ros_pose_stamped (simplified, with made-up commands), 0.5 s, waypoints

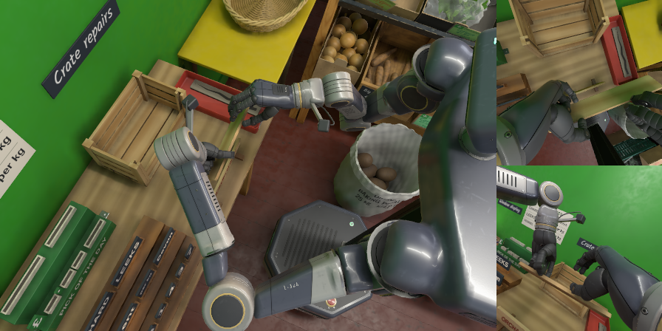R 461 -22 1126, 55 40 -73, 75 16 65, 26, tips 15 26 125, 24 67 125, 6 67 125, -10 40 66, -22 39 60. L 471 58 1062, -65 -43 -63, -70 2 71, 22, tips 17 -21 107, 17 -71 108, 6 -45 63, -10 -43 56, -22 -42 51. Camera 327 400 1883, 9 -38 -92, -93 -36 6
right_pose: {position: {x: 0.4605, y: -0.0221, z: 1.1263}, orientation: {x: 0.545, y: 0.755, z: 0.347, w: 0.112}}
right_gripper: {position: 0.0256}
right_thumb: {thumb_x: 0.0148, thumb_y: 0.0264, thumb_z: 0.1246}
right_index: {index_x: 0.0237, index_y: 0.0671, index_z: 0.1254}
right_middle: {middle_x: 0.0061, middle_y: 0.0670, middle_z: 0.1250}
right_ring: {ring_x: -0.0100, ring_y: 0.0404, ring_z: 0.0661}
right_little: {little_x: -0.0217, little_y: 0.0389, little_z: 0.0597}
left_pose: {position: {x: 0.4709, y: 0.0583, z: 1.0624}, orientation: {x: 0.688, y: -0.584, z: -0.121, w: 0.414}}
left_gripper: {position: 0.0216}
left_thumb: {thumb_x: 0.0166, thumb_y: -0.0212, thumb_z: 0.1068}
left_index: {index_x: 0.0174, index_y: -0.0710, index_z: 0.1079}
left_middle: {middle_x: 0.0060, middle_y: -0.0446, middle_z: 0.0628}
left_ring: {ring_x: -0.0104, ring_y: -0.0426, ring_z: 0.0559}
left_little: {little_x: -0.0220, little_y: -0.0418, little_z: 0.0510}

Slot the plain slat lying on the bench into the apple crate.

right_pose: {position: {x: 0.4353, y: 0.0031, z: 1.1063}, orientation: {x: 0.591, y: 0.687, z: 0.403, w: 0.129}}
right_gripper: {position: 0.0253}
right_thumb: {thumb_x: 0.0149, thumb_y: 0.0261, thumb_z: 0.1246}
right_middle: {middle_x: 0.0057, middle_y: 0.0667, middle_z: 0.1250}
right_ring: {ring_x: -0.0100, ring_y: 0.0405, ring_z: 0.0658}
right_little: {little_x: -0.0210, little_y: 0.0397, little_z: 0.0594}
left_pose: {position: {x: 0.4708, y: 0.0586, z: 1.0625}, orientation: {x: 0.688, y: -0.584, z: -0.120, w: 0.414}}
left_gripper: {position: 0.0066}
left_thumb: {thumb_x: 0.0170, thumb_y: -0.0310, thumb_z: 0.1031}
left_index: {index_x: 0.0188, index_y: -0.0612, index_z: 0.1043}
left_middle: {middle_x: 0.0060, middle_y: -0.0441, middle_z: 0.0634}
left_ring: {ring_x: -0.0107, ring_y: -0.0428, ring_z: 0.0558}
left_little: {little_x: -0.0215, little_y: -0.0414, little_z: 0.0512}
